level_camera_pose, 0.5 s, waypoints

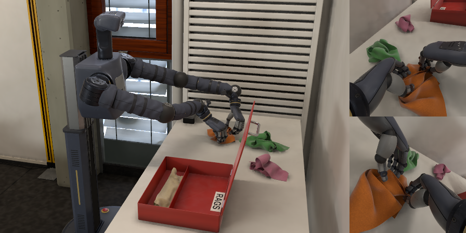R 247 928 1968, 14 99 9, 89 -9 -46, 0, tips 15 41 123, 21 54 125, 4 54 124, -13 49 122, -28 51 109. L 298 903 2023, -43 89 -12, -56 -16 82, 29, tips 15 -25 124, 21 -69 125, 4 -69 126, -12 -69 122, -28 -71 109. Base. Camera 1747, 0 38 93, 100 0 0
R562732742514599509589491454000t500500500i500500500m500500500r500500500l500500500 L574726756457589488444484582029t500500500i500500500m500500500r500500500l500500500 B500500500

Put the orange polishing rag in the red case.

Rt502517493i499489496m500496498 L574726756457589488444484582000t504457483i499524492m500515495r500510500l501511500
